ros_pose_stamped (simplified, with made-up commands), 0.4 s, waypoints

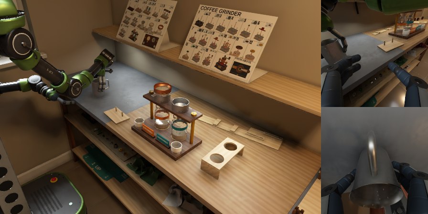R 563 81 876, -25 2 -97, -15 -99 1, 70, tips 0 -43 145, 12 45 147, -12 44 147. L 359 -5 906, 81 -52 -28, -58 -80 -17, 62, tips 0 40 146, 12 -39 146, -12 -39 146. Base. Camera -130 -1288 1623, 58 63 -52, 74 -67 0
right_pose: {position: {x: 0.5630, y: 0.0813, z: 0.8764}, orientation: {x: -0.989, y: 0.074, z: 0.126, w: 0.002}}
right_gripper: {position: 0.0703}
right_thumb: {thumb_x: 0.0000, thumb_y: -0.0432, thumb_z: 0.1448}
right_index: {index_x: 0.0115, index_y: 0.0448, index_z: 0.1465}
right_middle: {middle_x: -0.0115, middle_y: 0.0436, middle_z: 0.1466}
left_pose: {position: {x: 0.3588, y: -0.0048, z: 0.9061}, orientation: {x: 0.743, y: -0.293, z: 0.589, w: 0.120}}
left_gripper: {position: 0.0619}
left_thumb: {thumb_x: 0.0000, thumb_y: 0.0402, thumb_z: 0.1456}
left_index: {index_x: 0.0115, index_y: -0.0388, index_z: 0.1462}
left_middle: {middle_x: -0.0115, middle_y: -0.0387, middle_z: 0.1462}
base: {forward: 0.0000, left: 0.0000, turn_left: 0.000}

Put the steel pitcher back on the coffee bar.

right_pose: {position: {x: 0.5630, y: 0.0815, z: 0.8758}, orientation: {x: -0.989, y: 0.078, z: 0.126, w: 0.002}}
right_gripper: {position: 0.0783}
right_thumb: {thumb_x: 0.0000, thumb_y: -0.0477, thumb_z: 0.1447}
right_index: {index_x: 0.0115, index_y: 0.0495, index_z: 0.1466}
right_middle: {middle_x: -0.0115, middle_y: 0.0483, middle_z: 0.1467}
left_pose: {position: {x: 0.3590, y: -0.0046, z: 0.9060}, orientation: {x: 0.743, y: -0.294, z: 0.589, w: 0.119}}
left_gripper: {position: 0.0625}
left_thumb: {thumb_x: 0.0000, thumb_y: 0.0405, thumb_z: 0.1456}
left_index: {index_x: 0.0115, index_y: -0.0392, index_z: 0.1462}
left_middle: {middle_x: -0.0115, middle_y: -0.0390, middle_z: 0.1463}
base: {forward: 0.0001, left: -0.0001, turn_left: 0.000}
